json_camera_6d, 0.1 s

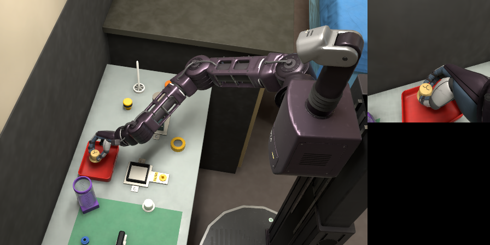R -292 102 1409, -51 78 37, -66 -63 42, 24, tips 12 20 104, 20 56 105, 5 56 105, -9 35 47, -18 35 43. Base. Camera 1294, 4 -58 -81
{"arm": {"position": [-0.292, 0.102, 1.409], "rotation": [-0.558, 0.037, -0.829, -0.658, -0.628, 0.415], "gripper": 0.024, "thumb": [0.012, 0.020, 0.104], "index": [0.020, 0.056, 0.105], "middle": [0.005, 0.056, 0.105], "ring": [-0.009, 0.035, 0.047], "little": [-0.018, 0.035, 0.043]}, "base": [0.000, 0.000, 0.000]}

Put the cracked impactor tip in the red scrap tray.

{"arm": {"position": [-0.292, 0.109, 1.417], "rotation": [-0.558, 0.039, -0.829, -0.659, -0.628, 0.414], "gripper": 0.009, "thumb": [0.014, 0.038, 0.099], "index": [0.019, 0.046, 0.103], "middle": [0.005, 0.048, 0.102], "ring": [-0.009, 0.035, 0.048], "little": [-0.018, 0.035, 0.043]}, "base": [0.000, 0.000, 0.000]}
